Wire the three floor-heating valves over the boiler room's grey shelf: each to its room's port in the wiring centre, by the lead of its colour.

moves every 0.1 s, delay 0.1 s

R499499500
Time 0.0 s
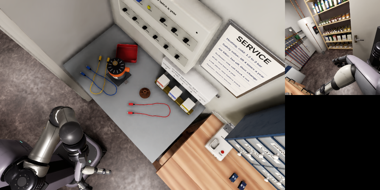C574 R463673223575547453436531430080t513490603i518589604m503590605r489590602e409707285

R499500500
R502502498501502499500
R506506495502504498500
R513511490504508498500e509496496
R519518486506512497500e513494494
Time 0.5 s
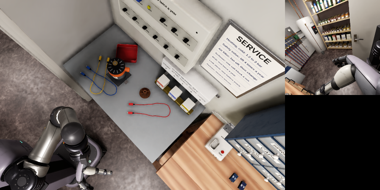C574 R465675221573547451434533433080t513490603i518589604m503590605r489590602e411707284

R525526481509516496500e517494492
R528534477510519494500e522495489
R531543473512523494500e524493487
R532553471514527493500e528491483
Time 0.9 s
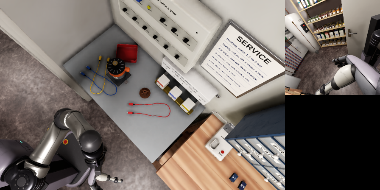C574 R474685214565549442424543451080t513490603i518589604m503590605r489590602e417705281

R531563469515531493500e530490480
R528573470516534493500e532491477
R524582473517537494500e531491475
R518590480517540495500e532492472
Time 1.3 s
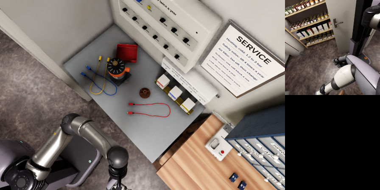C574 R483707204545556430417554489080t513490603i518589604m503590605r489590602e427702274

R511595489518542496500e531492470
R504597500518545498500e529492468
R498595514518546500500e529492466
R494590528518547503500e526492465
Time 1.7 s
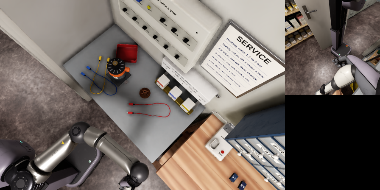C574 R485739202512569428425554539080t513490603i518589604m503590605r489590602e437700264

R491581542518547506500e523492465
R489569553518547509500e521494465
R489555563517545512500e519494465
R490539568516542514500e517495467
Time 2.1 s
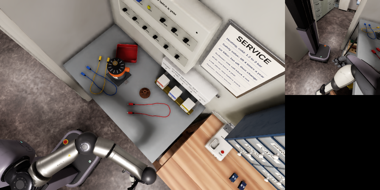C574 R481764217472580447453537580080t513490603i518589604m503590605r489590602e444698253

R493524571516539516500e514495468
R496510570515535517500e512497471
R499498566515531517500e510498474
R501489559513527517500e508498477
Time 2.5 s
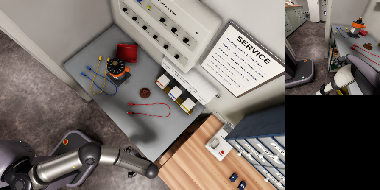C574 R479770241442579478485516598080t513490603i518589604m503590605r489590602e448697244

R503483551512523516500e507498478
R503481542510518515500e506499480
R504481533509514512500e504500485
R503484523506510509500e503500489
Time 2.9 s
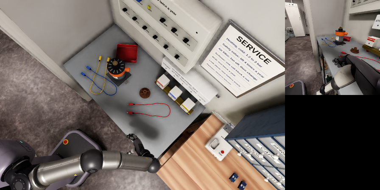C574 R480764257427568502506503600080t513490603i518589604m503590605r489590602e450696238

R502488515504507506500
hold
hold
hold
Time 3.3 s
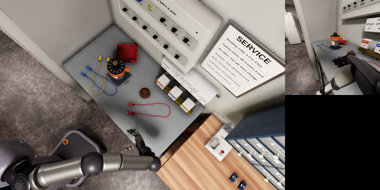C574 R481761261424564509512500599080t513490603i518589604m503590605r489590602e451696236

hold
hold
hold
R498499500
R497499500
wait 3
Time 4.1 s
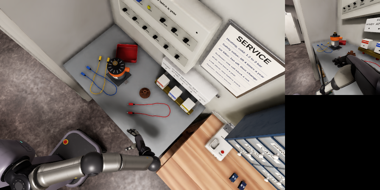C574 R480761261424564509512500599080t513490603i518589604m503590605r489590602e450696236

B501500500
B508498502
B520496504
B535493507
B548491509
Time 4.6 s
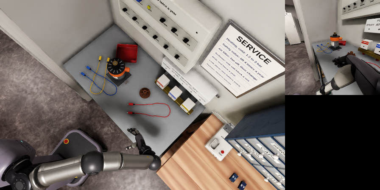C574 R483761264424564509511500599080t513490603i518589604m503590605r489590602e456696242

B557490511
B560489512
B558489512
B553490511
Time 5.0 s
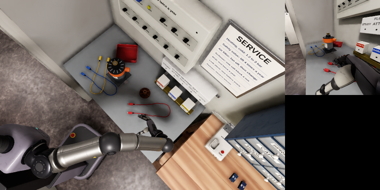C574 R500762287423564506508500600080t513490603i518589604m503590605r489590602e473696263

B544492509
B531494507
B516497504
hold
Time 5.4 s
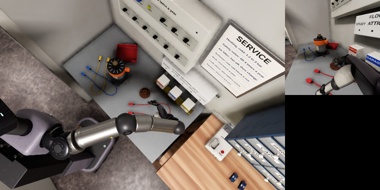C574 R512762303423564504505501600080t513490603i518589604m503590605r489590602e483695276

hold
hold
hold
hold
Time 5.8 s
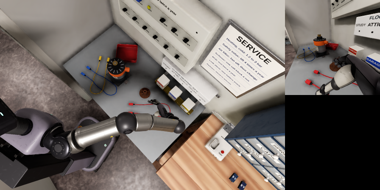C574 R510761302424564504505500600080t513490603i518589604m503590605r489590602e483696276

hold
hold
hold
hold
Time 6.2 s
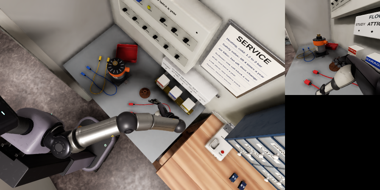C574 R511762302423564504505500600080t513490603i518589604m503590605r489590602e483696276

hold
hold
Ri499500500m500493500r500498500
Ri497500500m500474495r500479500
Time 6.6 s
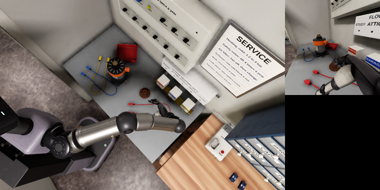C574 R511762302423564504505500600080t513490603i518589604m503588605r489590602e483696276

Ri496500500m501455478r501454487
Ri496500500m502456461r502450465
Rm501474463r502466454
Rm501491478r501489468
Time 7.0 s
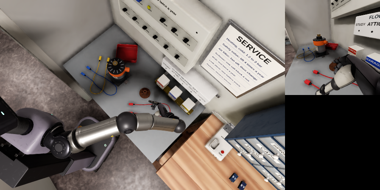C574 R511761302423564504505500600061t513490603i513588604m505538571r491535571e483696276

Rr501498485
Rm500499498r500500495
R497500501t500504501i500495501
R491505507t500512501i500488501m500500499r500500499
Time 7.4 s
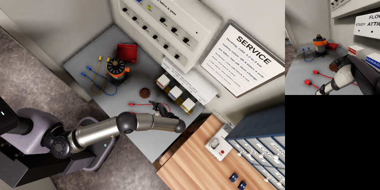C574 R511762302423564504505500600058t513490603i513586605m505536563r492534556e483696276

R484511515i500488501
R474519523t500513500i500492499
R468526528t500511500i500492499
R465529528t500513500i500490500
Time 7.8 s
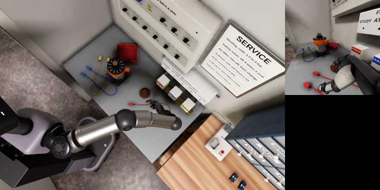C574 R505767308423564504505500600037t513505604i513573605m505537562r492534556e481695281

R467530524t500513500i500488500
R471527518t500501500i500498500
R477524513t500506499i500493499m500500499r500500499
R482519508t500502500i500496500m501500500r500499500
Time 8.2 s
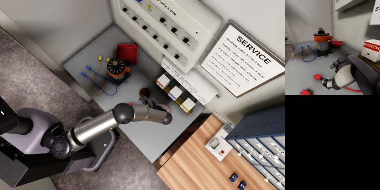C574 R495776315423564504505500600024t513514604i513564605m505537562r492534555e479697287

R487514504m500500501r500499500
Ri500499500m500500501r500500501
Rt500508499i500492499m500500499r500501499
Rt499500500i500499500m500500499r500501500
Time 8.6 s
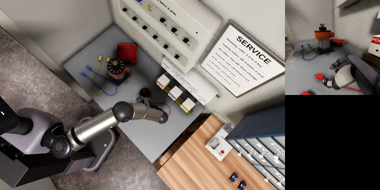C574 R492780316423564504505500600017t513518604i513559605m505537563r492534556e478698288

Rt500506499i500495499r500500499
Rt500498500i500504500m500500501r500500501
hold
R494503500
R487510501
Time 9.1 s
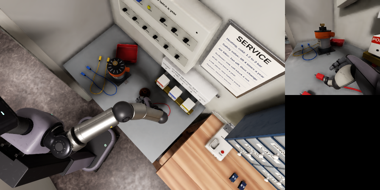C574 R492780316423564504505500600016t513519604i513559605m506537563r492534556e478698288

R482516501
R481518501500501500500e500505501
R484516500t500501500
R489513500t500506499i500495499m500500499r500500499
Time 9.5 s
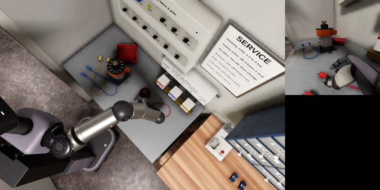C574 R487785317423564504506500600017t513519604i513560605m506537563r492534556e478700289

R493509500t500503500i500497500
R496505500t500503501i500497501
Rt500502501i500498501
R499501500t500503500i500496500m500500501
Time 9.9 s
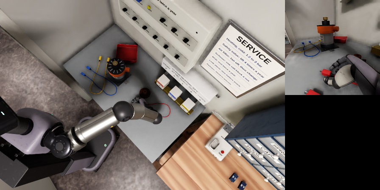C574 R485788317423564505506500600012t513522604i513557605m506536562r492534555e478701289

Rt500505500i500494500
Rt500505500i500495500
R499498500i500495500
R499494500t499505500i500494500
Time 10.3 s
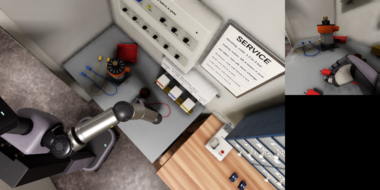C574 R485788317423564505506500600005t513526605i513552606m506536563r492534555e478701289

R500485500t499502499i500496499
R501475500t501508497i502491497m500500498r500500499
R501472500t502510496i502490496m500500497r500500497
R501476499t501509497i501493497
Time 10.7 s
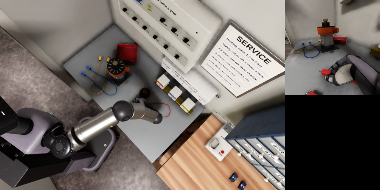C574 R486784317423564505506500600003t513527604i513549606m506537562r492534555e477696289

R500483500t501509498i501492498m500500497
R500491500m500500497r500500498
Rr500500498
Ri501491497m500500497r500500498
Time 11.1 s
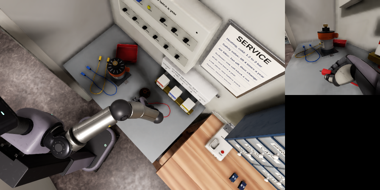C574 R486779317423564505506500600003t513528604i513550606m506537558r492534551e477693289

hold
Rm500500497r500501498
R499499500500501500500
R499498499500505500500
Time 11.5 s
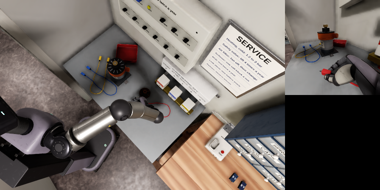C574 R486778317423564505506500600003t513528605i513550606m506537555r492535549e477693289

R499496499500511500500
R499494498500517499500m500501499r500501499
R500493498500522499500
R501492498500525499500
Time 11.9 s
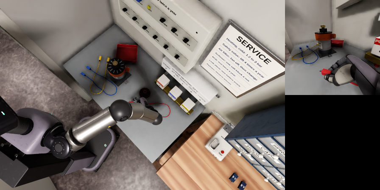C574 R486777317425564514519500598003t513528605i513550606m506537554r492536548e476689287

R502493499500526500500
R503493500500526500500e501482483
R504494500500526500500
R504494500500526500500
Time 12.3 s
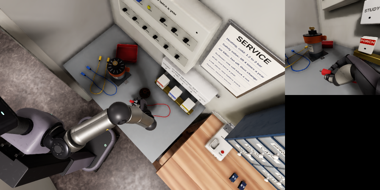C574 R488775317432564535546500589003t513528605i513550606m506538554r492536548e476682282

R504495500500526500500
R505495501500526500500
R505495502500525500500
R506495502500525500500
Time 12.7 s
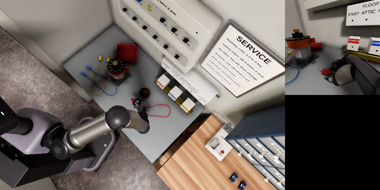C574 R490774318445564553569500572003t513528605i513550606m506538554r492536548e476678278

R506496502500526500500
R506496502500526500500
R506496503500526500500
R507496504499526500500
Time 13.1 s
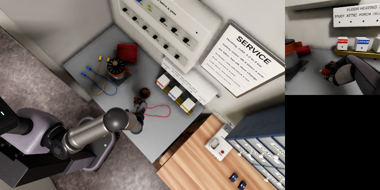C574 R493773319462564567587500549003t513528605i513550606m506538554r492536548e475674276

R508497504499526500500
R508497504500526500500
R509497504500526500500
R509497505500526499500
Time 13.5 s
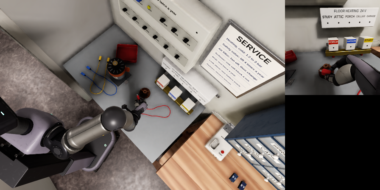C574 R496772321483564575597500522003t513528605i513550606m506538554r492536548e473673278

R510497505500526499500
R510497506500527500500
R511497506500527500500
R511497507500527500500e485498524
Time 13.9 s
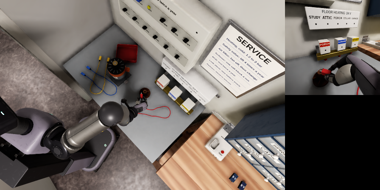C574 R501771323505564576600500493003t513528605i513550606m506538554r492536548e470672283

R512497508500526500500e483499526
R513496509500526500500e482499525
R514496510500526500500
R515497510500526500500t502509497i501492497
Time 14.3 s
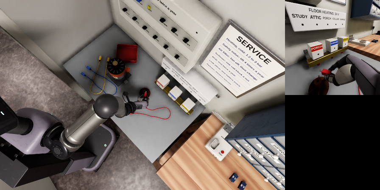C574 R506770325527564572594500465003t513528605i513550606m506538554r492536548e464672291

R515497511500525500500
R515497511500524500500
R513497511500522500500
R512498511500519500500
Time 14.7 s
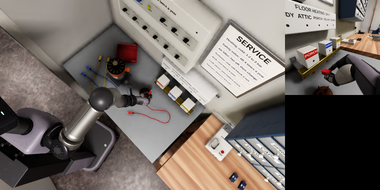C574 R512769328545565562581500441003t514528604i513550606m506538554r492536548e460673298

R510498510500516500500
R509498509500513500500
R508498508500510500500
R508498508500507500500
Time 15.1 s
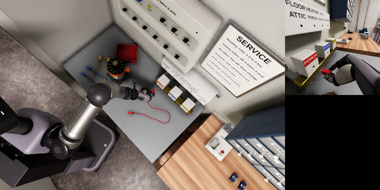C574 R516769331555565553569500427003t514528604i513550606m506538554r492536548e458675301

R507499507
R505499505
hold
hold
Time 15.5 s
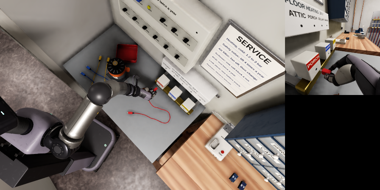C574 R518769333558565550565500424003t514528604i513550606m506538554r492536548e458677302

hold
hold
R501498502499499501500
R503498504498498502500
R504498505498498502500
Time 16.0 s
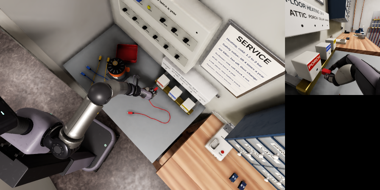C574 R519769334557566550566500425003t514528604i513550606m506538554r492536548e458676302

R503499504t500508498
R503499504
R503499504
R503499504
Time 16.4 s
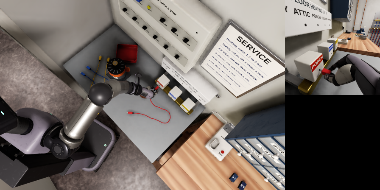C574 R521769335555567550567500426003t514528604i513550606m506538554r492536548e459677301

R503499504
R502499504
Rt502510497i502489496
Rt503512497i502488496r500500499
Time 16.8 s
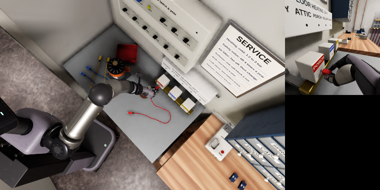C574 R521769336555567550567500426003t512528604i513550605m506538554r492536548e459677301

Rt503513496i502486495m500500499
Rt503515495i502485494
Rt503516494i503483493
R500500503500501500500t505527487i506473486m500500501r500500501
R500500506500504500500t507538476i509462474
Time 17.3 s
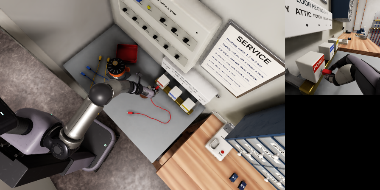C574 R521769336555567550567500426002t513529604i513550605m506538553r492536547e459677302

R501500508500507500500t508540474i510461471
R501500511500510500500t507539475m500500499
R502500512500511499500r500500499
R503500513500510499500i510459470
